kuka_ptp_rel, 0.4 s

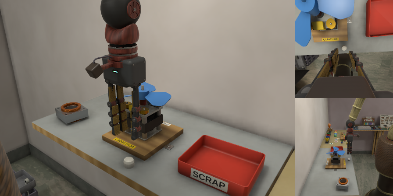R joints -9 11 43 105 -1 20 -4, 463 71 110, 0 0 -100, 23 -97 0, 40. Torso joints 313. Camera 171 -415 422, 54 75 -38, 80 -59 -1

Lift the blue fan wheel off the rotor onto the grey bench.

PTP_REL {A1 -2.91, A2 -2.04, A3 -6.39, A4 -3.20, A5 0.02, A6 11.85, A7 0.08}
GRIP(45.7)
